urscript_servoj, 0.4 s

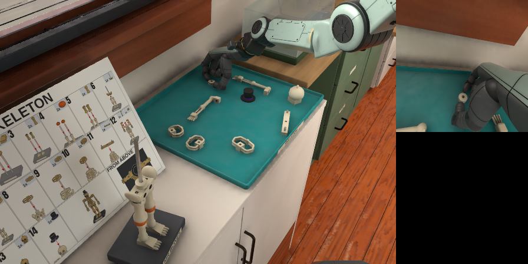R joints 34 26 45 33 -38 -16, 673 -262 3, 18 32 -93, 87 -50 0, 17, tips 22 31 129, 23 82 130, 8 53 89, -14 49 79. Torso joints 748. Camera 165 718 694, 38 -68 -63, -87 -49 0
servoj([0.5871, 0.4529, 0.7922, 0.5701, -0.6645, -0.2838])
rq_move(218)
set_thumb([0.022, 0.031, 0.129])
set_index([0.023, 0.082, 0.130])
set_middle([0.008, 0.053, 0.089])
set_ring([-0.014, 0.049, 0.079])
set_torso([0.748])

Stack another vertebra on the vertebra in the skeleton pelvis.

rq_move(234)
set_thumb([0.022, 0.035, 0.129])
set_index([0.023, 0.076, 0.131])
set_middle([0.008, 0.053, 0.090])
set_ring([-0.013, 0.049, 0.079])
